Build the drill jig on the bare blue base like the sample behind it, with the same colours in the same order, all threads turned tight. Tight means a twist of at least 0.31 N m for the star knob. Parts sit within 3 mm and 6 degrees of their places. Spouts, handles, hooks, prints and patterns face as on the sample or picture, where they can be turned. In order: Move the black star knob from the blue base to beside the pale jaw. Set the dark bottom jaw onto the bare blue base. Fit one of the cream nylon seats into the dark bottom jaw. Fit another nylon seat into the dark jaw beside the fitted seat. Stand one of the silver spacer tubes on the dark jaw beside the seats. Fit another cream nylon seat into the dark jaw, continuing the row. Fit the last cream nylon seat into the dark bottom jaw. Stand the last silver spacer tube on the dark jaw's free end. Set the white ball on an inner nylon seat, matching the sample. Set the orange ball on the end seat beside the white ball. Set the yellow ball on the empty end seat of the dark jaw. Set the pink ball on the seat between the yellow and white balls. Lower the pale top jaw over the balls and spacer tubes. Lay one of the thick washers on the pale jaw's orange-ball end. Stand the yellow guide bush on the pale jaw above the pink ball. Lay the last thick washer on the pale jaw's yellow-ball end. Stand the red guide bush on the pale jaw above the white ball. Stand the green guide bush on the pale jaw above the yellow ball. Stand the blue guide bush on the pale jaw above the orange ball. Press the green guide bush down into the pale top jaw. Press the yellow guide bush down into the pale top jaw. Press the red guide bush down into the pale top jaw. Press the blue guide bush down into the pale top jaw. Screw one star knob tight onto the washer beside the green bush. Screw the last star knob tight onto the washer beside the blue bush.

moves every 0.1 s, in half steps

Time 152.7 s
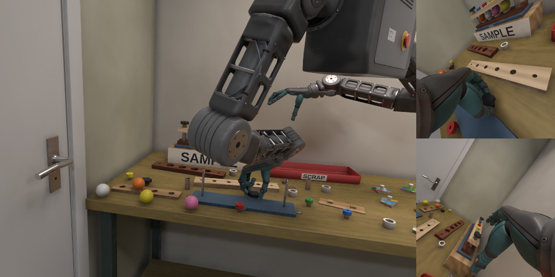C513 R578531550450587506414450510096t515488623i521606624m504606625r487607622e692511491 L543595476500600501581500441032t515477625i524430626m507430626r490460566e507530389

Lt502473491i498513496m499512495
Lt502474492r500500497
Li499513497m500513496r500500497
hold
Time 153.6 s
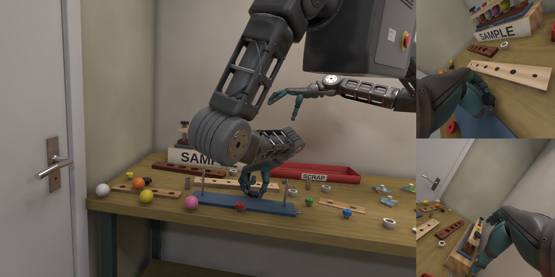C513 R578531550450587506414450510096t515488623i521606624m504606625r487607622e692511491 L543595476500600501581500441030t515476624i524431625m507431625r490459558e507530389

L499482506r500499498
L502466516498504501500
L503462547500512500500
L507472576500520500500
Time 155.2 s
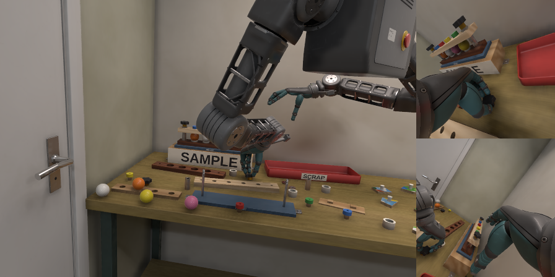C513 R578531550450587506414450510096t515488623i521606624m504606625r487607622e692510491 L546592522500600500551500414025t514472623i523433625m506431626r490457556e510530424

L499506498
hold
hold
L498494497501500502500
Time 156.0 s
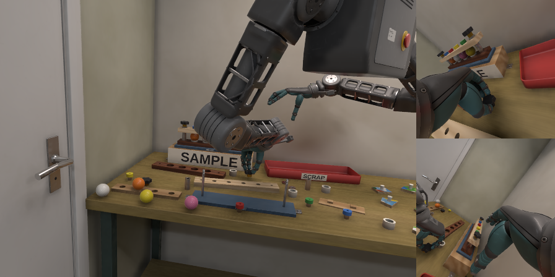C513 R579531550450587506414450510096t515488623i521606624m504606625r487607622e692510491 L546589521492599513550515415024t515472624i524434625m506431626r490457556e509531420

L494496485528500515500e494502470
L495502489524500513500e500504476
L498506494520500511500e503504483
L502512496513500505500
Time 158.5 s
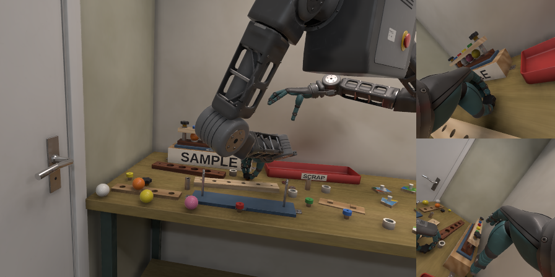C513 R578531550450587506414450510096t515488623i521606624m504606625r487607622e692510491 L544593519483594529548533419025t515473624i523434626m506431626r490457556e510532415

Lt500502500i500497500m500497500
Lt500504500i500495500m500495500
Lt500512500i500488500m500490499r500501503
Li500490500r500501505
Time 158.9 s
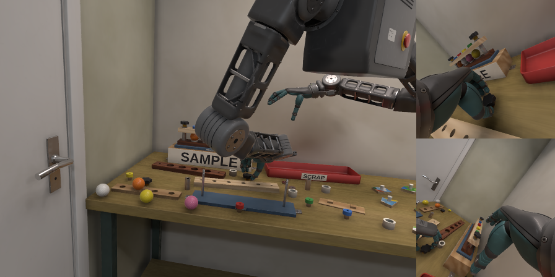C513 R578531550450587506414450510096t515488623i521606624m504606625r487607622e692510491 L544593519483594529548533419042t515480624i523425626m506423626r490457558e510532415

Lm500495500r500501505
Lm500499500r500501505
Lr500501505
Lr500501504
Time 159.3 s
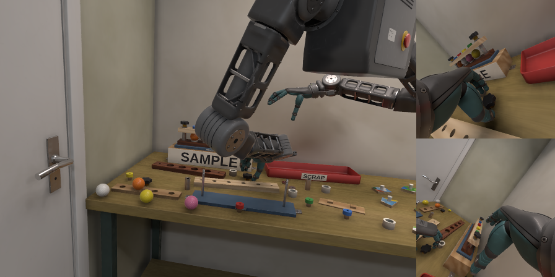C513 R578531550450587506414450510096t515488623i521606624m504606625r487607622e692510491 L544593519483594529548533419050t515485624i523421626m506421625r490459564e510532415

hold
Lr500501501
L500488500
L500470500
L498456501
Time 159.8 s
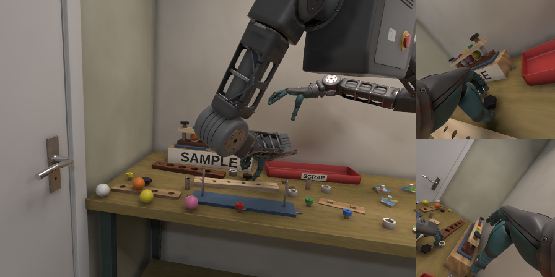C513 R578531550450587506414450510096t515488623i521606624m504606625r487607622e692510491 L545591519483594529548533419050t515485624i523421626m506421625r490460566e509532415

L498452501
L498458501
L500466500
L500482500
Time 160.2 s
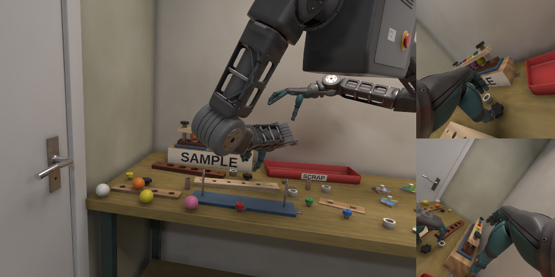C513 R578531550450587506414450510096t515488623i521606624m504606625r487607622e692510491 L544582519483594529548533419050t515485624i523421626m506421625r490460566e507531414

hold
L500502500
hold
hold
L500498500
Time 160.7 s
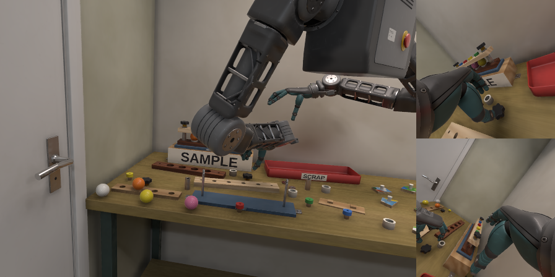C513 R578531550450587506414450510096t515488623i521606624m504606625r487607622e692510491 L544582519483594529548533419050t515485624i523421626m506421625r490460566e507531414

L500484500e492496506
L500468500
L500456500
L499458498
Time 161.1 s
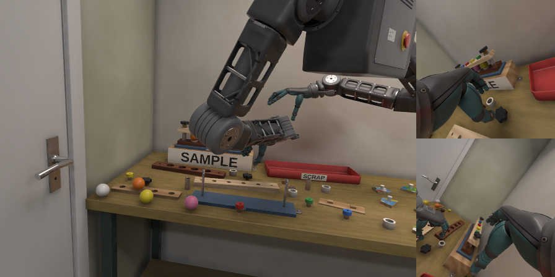C513 R578531550450587506414450510096t515488623i521606624m504606625r487607622e692511491 L544576519483594529548534419050t515485624i523421626m506421625r490460566e506530414

L500474500
L498490501
hold
hold
hold
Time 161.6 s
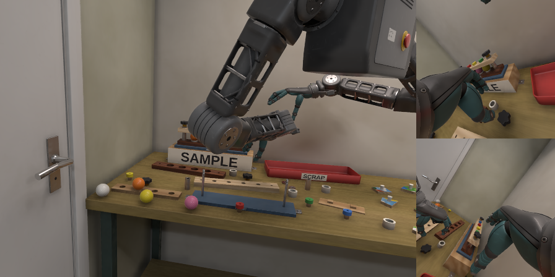C513 R578531550450587506414450510096t515488623i521606624m504606625r487607622e692511491 L544573519483594529548533419050t515485624i523421626m506421625r490460566e505530414

R500504500 L500504500
R500518500e500518500 L500518500e500516503
R500534500e500536500 L500534500e500534503
R500544500e500548500 L500544500e500548503
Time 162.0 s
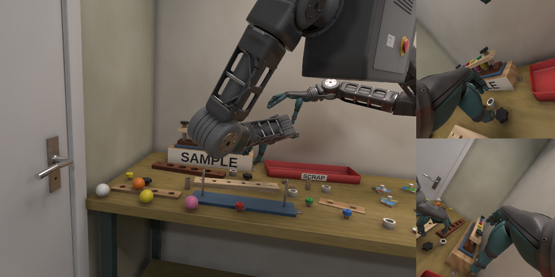C513 R578536550450587506414450510096t515488623i521606624m504606625r487607622e692514490 L544578519483594529548533419050t515485624i523421626m506421625r490460566e505533414

R500540500e501542502 L500540500e498542501
R500528500e500528500 L500528500e500530500
Le500512500
hold
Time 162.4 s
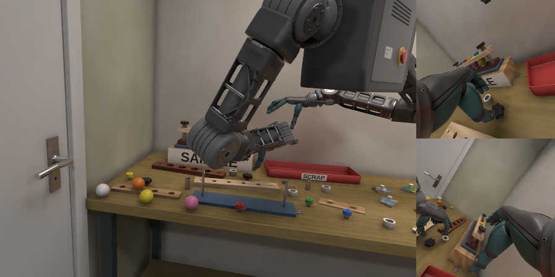C513 R578541550450587506414450510096t515488623i521606624m504606625r487607622e692520491 L544582519483594529548533419050t515485624i523421626m506421625r490460566e505539414

hold
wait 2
Lt500502501i500497501m500499500r500500501
Lt500510502i499488502m500493501r500501512
Lt500519501i498480500m499483501r498490538
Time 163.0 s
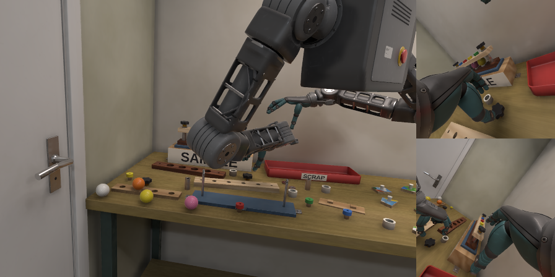C513 R578541550450587506414450510096t515488623i521606624m504606625r487607622e692520491 L544582519483594529548533419057t514489625i523416627m506419626r490461569e505539414

Lt501522499i498480498m498477500r497462552
Lt501516497i498486497m498481499r496436540
Lr499452518
Lt500503499i500498499r501470500
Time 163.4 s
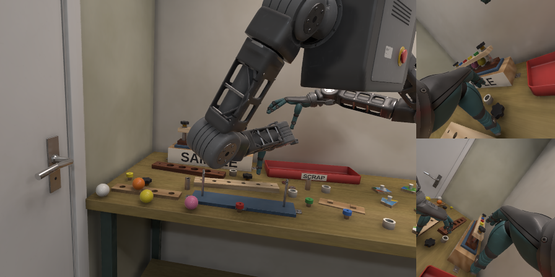C513 R578541550450587506414450510096t515488623i521606624m504606625r487607622e692520491 L544582519483594529548533419096t515511623i521395625m505396626r486412624e505539414

Lr501488498
Lt500492501i500504501m500504499r500499498
L488492504497506500500t500485501i500515501m500512499r500510499
L473486507494512499500t500489501i500514501m500512500
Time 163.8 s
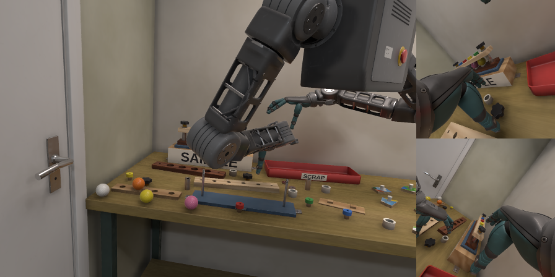C513 R578541550450587506414450510096t515488623i521606624m504606625r487607622e692520491 L544582519484594529548533419095t515507624i521397625m504397625r487398622e504539414

L448484513490520500500t500494500i500505500m500506500r500504500
L430490515487528499500i500499500r500504500
L418492519487532499500t500492500i500503500m500502500r500504500e419444496
L412496521484534499500t499499500i500502500m500504500r500503500
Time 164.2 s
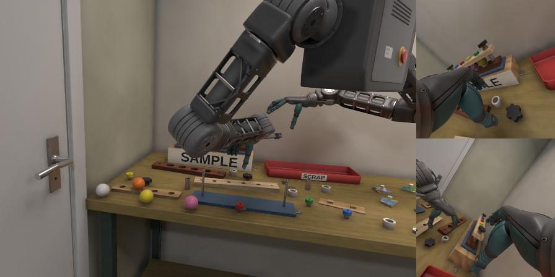C513 R578541550450587506414450510096t515488623i521606624m504606625r487607622e692520491 L532579522489596524532526409075t515497624i521408626m504406625r487408622e492531413

L410500522484534499500t500491500i500504500
L410500522483536497500t500503500i500499500
L412502521483536497500t500503500i500499500
L412502521484534499500i500499500
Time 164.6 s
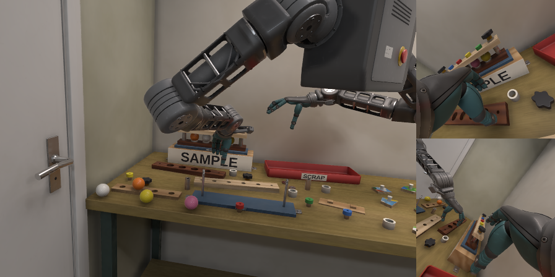C513 R578541550450587506414450510096t515488623i521606624m504606625r487607622e692520491 L514579526495599515509515402071t515495624i521410626m504409625r487409622e478518415

L412506521486534498500
L415506521485534496500
L418508519486532498500
L429510518486528498500
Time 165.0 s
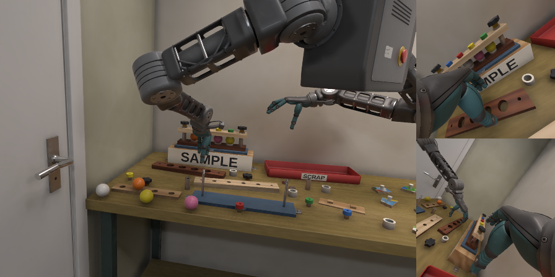C513 R578541550450587506414450510096t515488623i521606624m504606625r487607622e692520490 L497580530498600507486506401072t515497624i521410626m504409625r487409622e470503421

L445516512489522498500
L461520510492518499500
L479524505494512499500e505494524
L494524502497508500500
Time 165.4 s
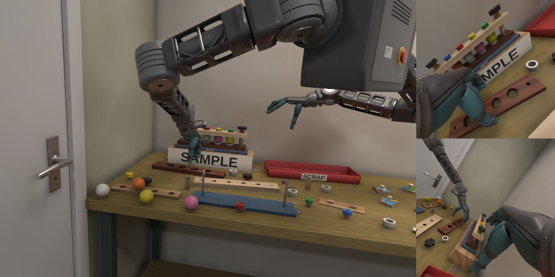C513 R578541550450587506414450510096t515488623i521606624m504606625r487607622e692520491 L489583532500600501474501403072t515497624i521410626m504409625r487409622e469498428

L500516500
L503512498
hold
hold
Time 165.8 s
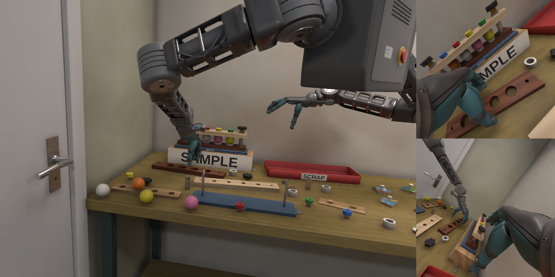C513 R578541550450587506414450510096t515488623i521606624m504606625r487607622e692520491 L489586532500600501472500404072t515497624i521410626m504409625r487409622e470499429

L500500500
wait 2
L501514502
L505530504497500500500
L507540503
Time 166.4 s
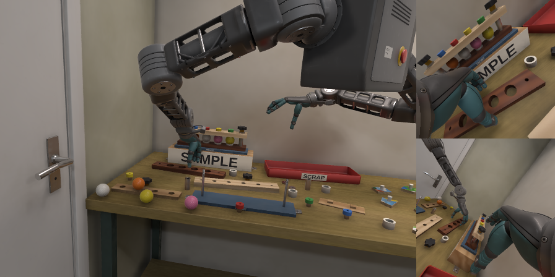C513 R578541550450587506414450510096t515488623i521606624m504606625r487607622e692520491 L489588533500600500472500404072t515497624i521410626m504409625r487409622e471500430

L504538502t500495500i500504500m500505500r500505500
L500532500
L500522500t500495500i500504500m500505500r500505500
L500512500t500496500i500504500m500505500r500505500
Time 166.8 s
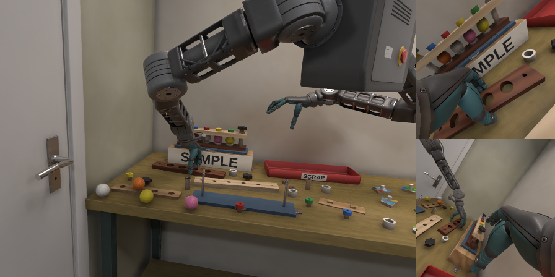C513 R578541550450587506414450510096t515488623i521606624m504606625r487607622e692520491 L490595533500600499472499404063t515492624i521413626m504414625r488413622e473504432

Lt500496500i500504500m500505500r500505500
Lt500496500i500505500m500505500r500505500
Lt500496500i500505500m500505500r500505500
L500500500t500496500i500505500m499505500r500505500
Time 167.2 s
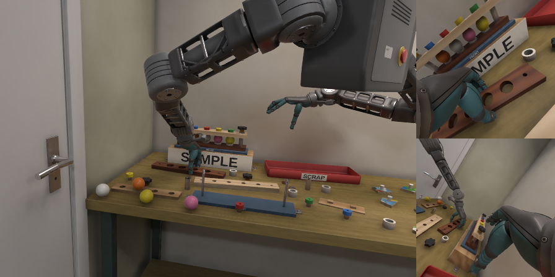C513 R578541550450587506414450510096t515488623i521606624m504606625r487607622e692520491 L489595533500600499472499404053t515488624i521419626m505420625r488420622e473504432

Lt500501500i500505500m499500500r500505500
Li500505500m500499500r500501500
L500502500t501483498i500508499m500504499r500502500
Lt502464492i500515497m500510498r500504499
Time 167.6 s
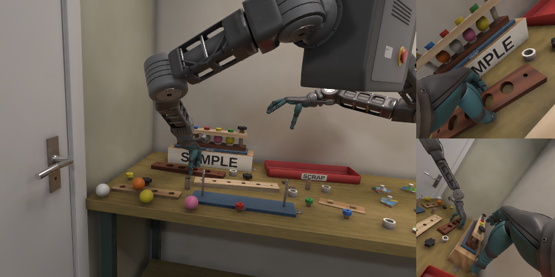C513 R578541550450587506414450510096t515488623i521606624m504606625r487607622e692520491 L489596533500600499472499404051t515488624i521423626m504421625r487422622e473504432

Lt504453485i499523494m500514497r500507499
Li499524494
Lt504454484i499527493m501515496
Lt503455484i500527493r501507499
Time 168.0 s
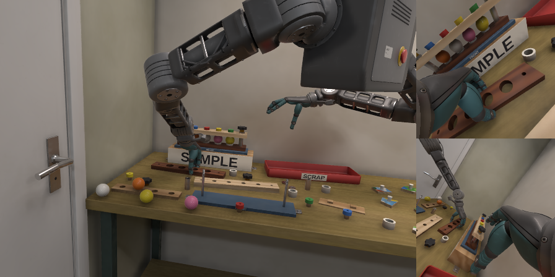C513 R578541550450587506414450510096t515488623i521606624m504606625r487607622e692520491 L489596533500600499472499404048t516485624i520422625m503422625r487423622e474504432

hold
hold
L500480500
L500458500
L497428502e475460488
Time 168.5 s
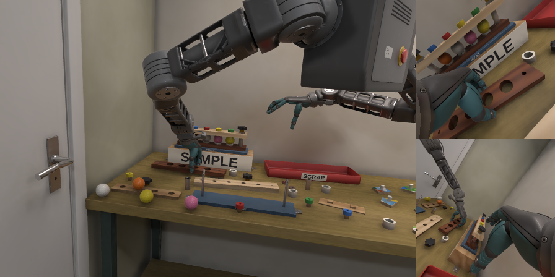C513 R579541550450587506414450510096t515488623i521606624m504606625r487607622e692520491 L490592533500600499472499404048t516485624i521423625m504422625r488423622e472503431

L498418501e472454485
L498420501e476458487
L500440500
L500464500
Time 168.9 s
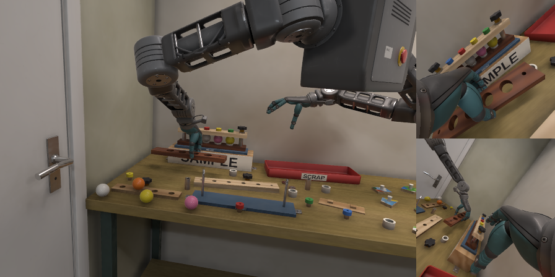C513 R578541550450587506414450510096t515488623i521606624m504606625r487607622e692520491 L489577533500600499472499404048t516485624i521423625m504422625r488423622e468495428

hold
hold
hold
B498498500
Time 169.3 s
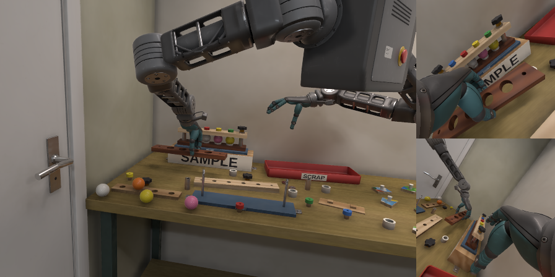C513 R578541550450587506414450510096t515488623i521606624m504606625r487607622e692520491 L489576533500600499472499404048t516485624i521423625m504422625r488423622e467494428

Lt501455484 B492494502
B483488504
B474480506
B465474507
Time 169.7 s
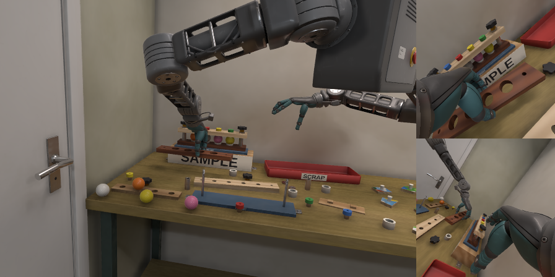C513 R584541549450587505414450510096t515488623i521606624m504606625r487607622e699520490 L495576530500600499473499404048t516485624i521423625m504422625r487423622e474494426

B457469508
B450465510
B446461511
B442459512
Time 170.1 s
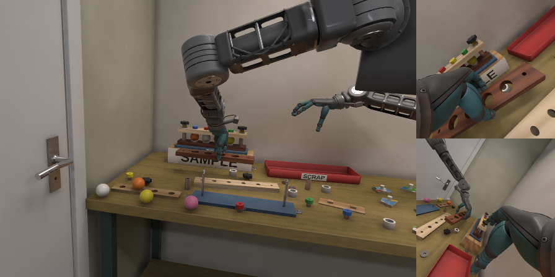C513 R607541544450587504414450507096t515488623i521606624m504606625r487607622e720520489 L519576523500600499475499403048t516485624i521423625m504422625r487423622e498494418

B440459512
B439460513
B441461512
B444463511
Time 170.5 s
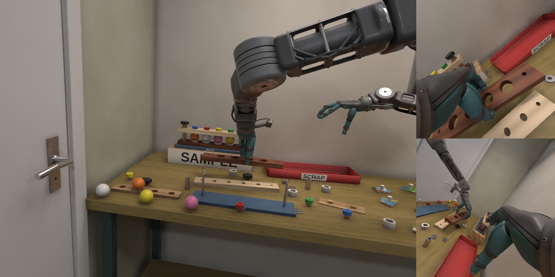C513 R632541538450587502413450504096t515488623i521606624m504606625r487607622e747520487 L545576514500600499479499402048t516485624i521423625m504422625r488423622e527494409

B448467510
B454471509
B462476508
B470482506
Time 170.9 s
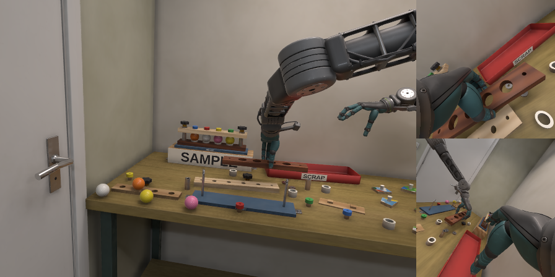C513 R649541534450587501413450502096t515488623i521606624m504606625r487607622e767520486 L562576508500600499481499402048t516485624i521423625m504422625r487423622e549494402

B479488504
B490494502
hold
hold
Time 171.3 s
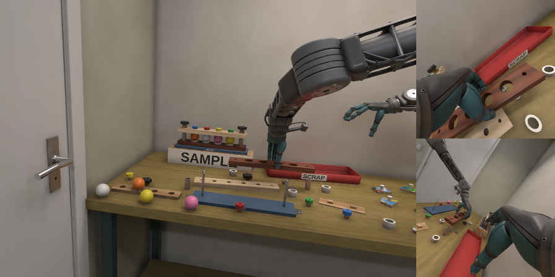C513 R654541533450587501413450501096t515488623i521606624m504606625r487607622e773520485 L567576506500600499482499402048t516485624i521423625m504422625r487423622e556494400

hold
hold
hold
hold
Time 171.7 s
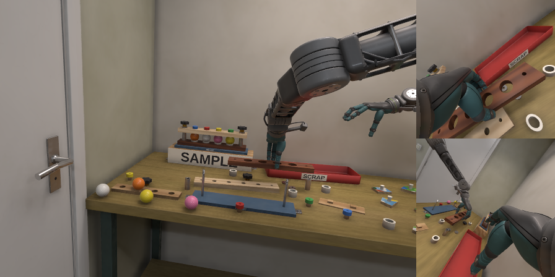C513 R654541533450587500413450501096t515488623i521606624m504606625r487607622e773520485 L567576506500600499482499402048t516485624i521423625m504422625r488423622e556494400

L499480498
L495460493
L480442475
L464444452
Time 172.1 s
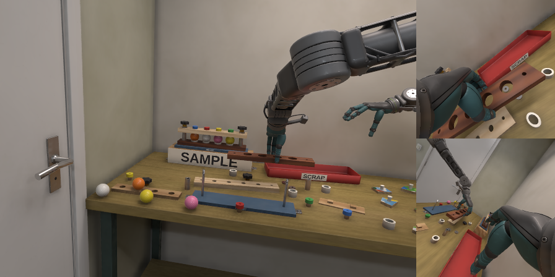C513 R654541533450587500413450501096t515488623i521606624m504606625r487607622e773520485 L565568503500600500482500402048t516485624i521423625m504422625r488423622e554491396

L450454430
L445468419
L442480414e494476419
L440488412500502500500e499478422
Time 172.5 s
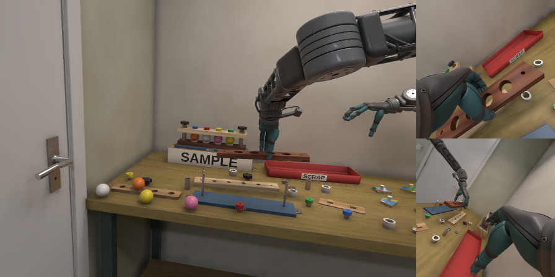C513 R654541533450587500413450501096t515488623i521606624m504606625r487607622e773520485 L554562487500600500481500402048t515485624i521423625m504423625r488423622e552486381

L440496412
L442500414
L446504420
L452506431
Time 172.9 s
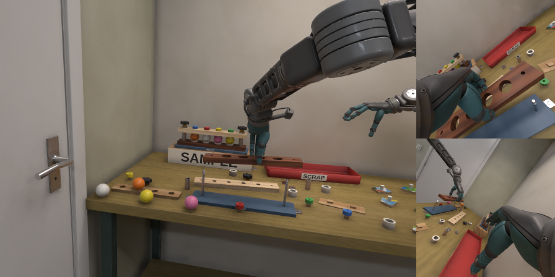C513 R654541533450587500413450501096t515488623i521606624m504606625r487607622e773520485 L544562472500600500481500402048t515485624i521423625m504423625r488423622e553484366

L462514446
L473520462498500501500
L485524479
L495522493
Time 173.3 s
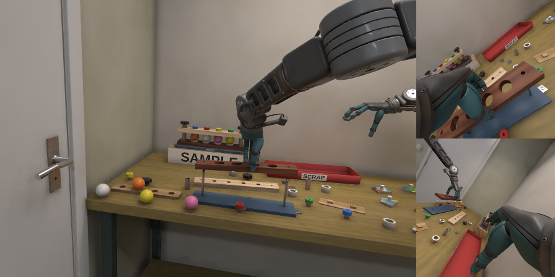C513 R654541533450587500413450501096t515488623i521606624m504606625r487607622e773520485 L538566464499600499481499402048t515485624i521423625m504423625r488423622e555484361

L500516500
L501508502
hold
hold
hold
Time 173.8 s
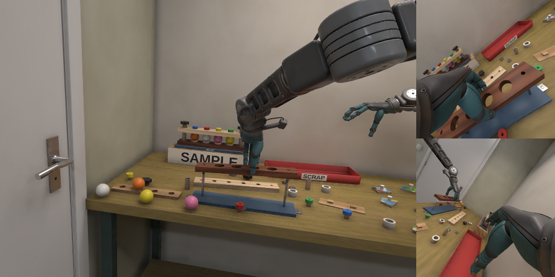C513 R654541533450587500413450501096t515488623i521606624m504606625r487607622e773520485 L538567464499600499481499402048t515485624i521423625m504423625r488423622e555485361

L500494500
L500490500
L500494500502502503500
L500502500505502507500
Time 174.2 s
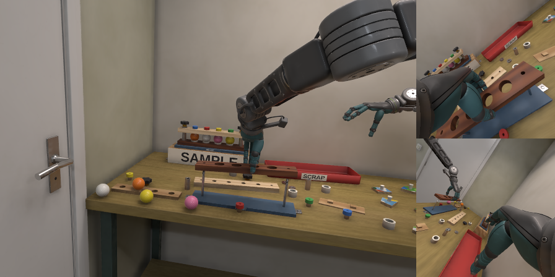C513 R654541533450587500413450501096t515488623i521606624m504606625r487607622e773520485 L538567464498600500480500402048t514485624i521423625m504423625r488423622e555485361

L500506497503502508500
L502506499502502506500
L500504500
hold
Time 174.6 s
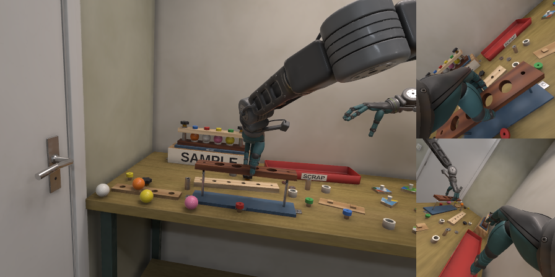C513 R654541533450587500413450501096t515488623i521606624m504606625r487607622e773520485 L538568464495600501479500402048t515485624i521423625m504423625r488423622e555485360

hold
L500500500
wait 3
L502500499501500502500t504455484
L502502499503498500500
L502506499e498496501
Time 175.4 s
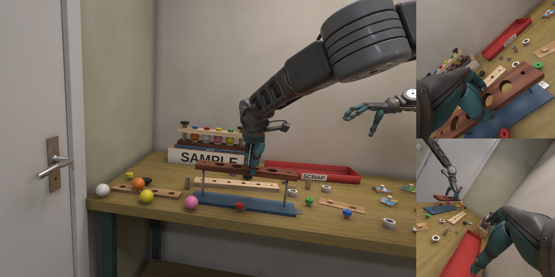C513 R654541533450587500413450501096t515488623i521606624m504606625r487607622e773520485 L538568463494600502479501402048t515485624i521423625m504423625r488423622e556485360

L500508500
L498508501
L500510500
L500508500
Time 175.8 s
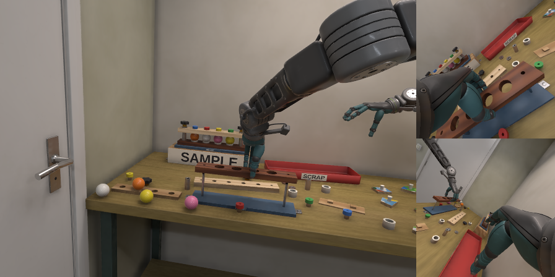C513 R654541533450587500413450501096t515488623i521606624m504606625r487607622e773520485 L538570463495600502480501402048t515485624i521423625m504423625r488423622e555485360

L500504500
L500502500
hold
hold
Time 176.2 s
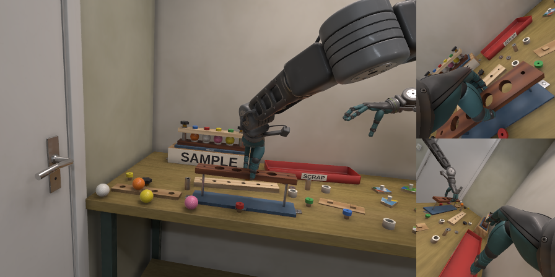C513 R654541533450587500413450501096t515488623i521606624m504606625r487607622e773520485 L538571463495600503480501402048t515485624i521423625m504423625r488423622e555486361

hold
L498504497503502500500
L494510495504502499500
L494514495504500499500
L498514497
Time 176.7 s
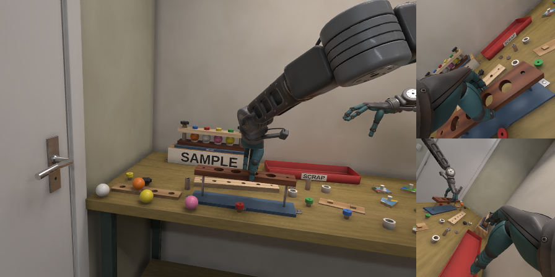C513 R654541533450587501413450501096t515488623i521606624m504606625r487607622e773520485 L537572463495600505479504402048t515485624i521422625m504422625r488423622e556487360

L502510496
L505506497
L508506494
L509508496
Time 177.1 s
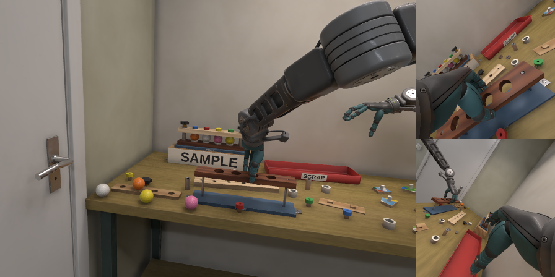C513 R654541533450587501413450501096t515488623i521606624m504606625r487607622e773520485 L538574463494600505479504402048t515485624i521422625m504422625r488423622e556487360

L504508495
L500510497
L498512501496500501500
L498512504493500500500
